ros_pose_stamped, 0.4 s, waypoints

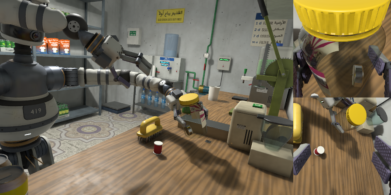R 512 100 268, 53 62 -58, 79 -12 60, 96. L 669 259 130, 81 -50 -32, -59 -72 -37, 83. Camera 867 -407 342, -51 83 -22, 84 54 8
right_pose: {position: {x: 0.5118, y: 0.1004, z: 0.2685}, orientation: {x: -0.590, y: -0.663, z: -0.460, w: 0.012}}
right_gripper: {position: 0.0961}
left_pose: {position: {x: 0.6689, y: 0.2590, z: 0.1302}, orientation: {x: 0.722, y: -0.373, z: 0.581, w: 0.044}}
left_gripper: {position: 0.0827}

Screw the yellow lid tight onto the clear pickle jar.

right_pose: {position: {x: 0.5107, y: 0.1000, z: 0.2708}, orientation: {x: -0.589, y: -0.664, z: -0.461, w: 0.011}}
left_pose: {position: {x: 0.6808, y: 0.2689, z: 0.0983}, orientation: {x: 0.767, y: -0.289, z: 0.549, w: 0.165}}
left_gripper: {position: 0.0729}
